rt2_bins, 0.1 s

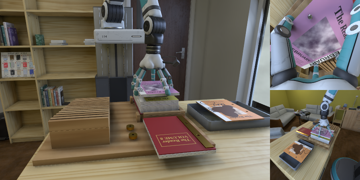R 503 158 111, -1 -3 -100, 4 -100 3, 152, tips 0 -89 146, 112 -37 129, 43 69 149, -43 70 148, -112 -36 130. Base. Camera 1215 17 303, -96 10 -26, 10 99 -1

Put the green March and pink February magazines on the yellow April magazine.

0 128 128 126 128 128 128 34 128 128 128 128 128 128 128 128 128 127 128 128 128 128 128 128 128 128
